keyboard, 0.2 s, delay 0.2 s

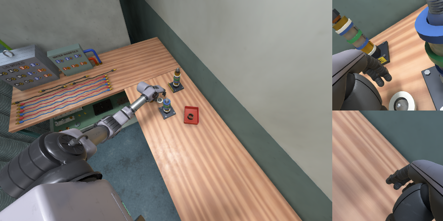R 374 777 -282, 0 100 0, 74 0 67, 96, tips 15 -12 123, 26 105 124, 5 106 125, -16 106 122, -40 102 103. L -50 812 547, 2 100 1, -74 2 -67, 64, tips 15 -7 125, 24 -86 125, 5 -87 126, -11 -40 66, -27 -38 59. Base. Head 48 62. Camera 879, 0 89 47, 100 0 0

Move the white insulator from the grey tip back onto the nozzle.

L> f1 x1 middle 0 1 0
